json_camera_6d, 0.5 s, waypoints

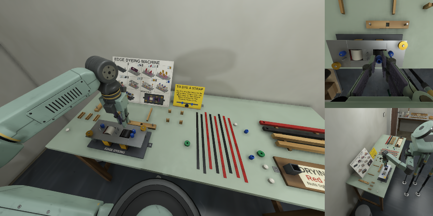R -179 60 514, 1 72 70, 98 13 -15, 15. Base. Camera 552, 0 -72 -70
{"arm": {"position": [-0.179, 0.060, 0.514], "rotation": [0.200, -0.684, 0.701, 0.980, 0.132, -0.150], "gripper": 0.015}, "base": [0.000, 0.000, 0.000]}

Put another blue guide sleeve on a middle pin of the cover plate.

{"arm": {"position": [-0.220, 0.069, 0.529], "rotation": [0.198, -0.685, 0.701, 0.980, 0.137, -0.143], "gripper": 0.000}, "base": [0.000, 0.000, 0.000]}
